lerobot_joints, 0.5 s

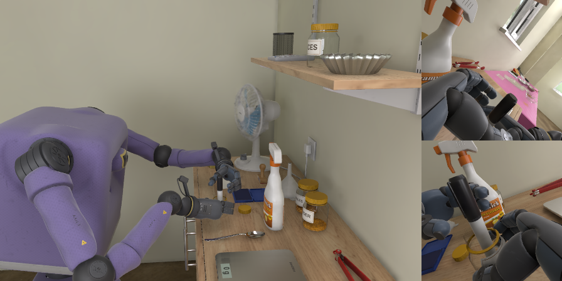R joints 42 38 -48 120 11 -52 113, 562 -98 72, 36 79 -50, 91 -41 0, 45, tips 17 9 106, 26 69 107, 7 69 107. L joints 66 9 -49 68 108 -53 20, 567 -90 146, -56 -79 -24, -82 57 3, 53, tips 17 -6 106, 26 -74 107, 7 -74 107. Torso joints 260. Camera 472 -1153 597, 6 96 -27, 100 -6 -2
{"right_j1.pos": 41.6, "right_j2.pos": 38.4, "right_j3.pos": -48.5, "right_j4.pos": 119.6, "right_j5.pos": 10.6, "right_j6.pos": -52.2, "right_j7.pos": 113.4, "right_grip.pos": 54, "right_thumb_x.pos": 16.7, "right_thumb_y.pos": 8.7, "right_thumb_z.pos": 105.6, "right_index_x.pos": 26.3, "right_index_y.pos": 68.8, "right_index_z.pos": 106.6, "right_middle_x.pos": 7.2, "right_middle_y.pos": 68.9, "right_middle_z.pos": 106.6, "left_j1.pos": 65.8, "left_j2.pos": 8.6, "left_j3.pos": -49.3, "left_j4.pos": 67.5, "left_j5.pos": 107.6, "left_j6.pos": -52.8, "left_j7.pos": 20.2, "left_grip.pos": 64, "left_thumb_x.pos": 17.0, "left_thumb_y.pos": -5.8, "left_thumb_z.pos": 105.6, "left_index_x.pos": 26.3, "left_index_y.pos": -74.0, "left_index_z.pos": 106.6, "left_middle_x.pos": 7.2, "left_middle_y.pos": -74.0, "left_middle_z.pos": 106.6, "t1.pos": 260.0}

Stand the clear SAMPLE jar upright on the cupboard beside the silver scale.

{"right_j1.pos": 36.6, "right_j2.pos": 34.2, "right_j3.pos": -44.4, "right_j4.pos": 116.4, "right_j5.pos": -4.2, "right_j6.pos": -51.1, "right_j7.pos": 119.2, "right_grip.pos": 36, "right_thumb_x.pos": 18.3, "right_thumb_y.pos": 51.6, "right_thumb_z.pos": 91.7, "right_index_x.pos": 26.3, "right_index_y.pos": 39.4, "right_index_z.pos": 95.6, "right_middle_x.pos": 7.2, "right_middle_y.pos": 52.4, "right_middle_z.pos": 102.6, "left_j1.pos": 65.9, "left_j2.pos": 16.8, "left_j3.pos": -45.8, "left_j4.pos": 71.8, "left_j5.pos": 109.0, "left_j6.pos": -58.7, "left_j7.pos": 19.2, "left_grip.pos": 64, "left_thumb_x.pos": 17.1, "left_thumb_y.pos": -5.8, "left_thumb_z.pos": 105.1, "left_index_x.pos": 26.3, "left_index_y.pos": -74.2, "left_index_z.pos": 106.1, "left_middle_x.pos": 7.2, "left_middle_y.pos": -73.7, "left_middle_z.pos": 106.1, "t1.pos": 260.3}
